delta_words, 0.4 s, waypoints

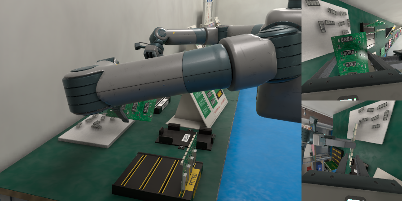R -19 338 1241, -22 71 -67, 22 71 67, 30. L -82 401 1192, 22 71 67, 22 -71 67, 121. Base. Camera 516, 0 30 95, 100 -1 0

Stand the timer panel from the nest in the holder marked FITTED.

R left 9 down 27 near 25 tipaway 0 L right 0 tipaway 0 close 21 B500500500
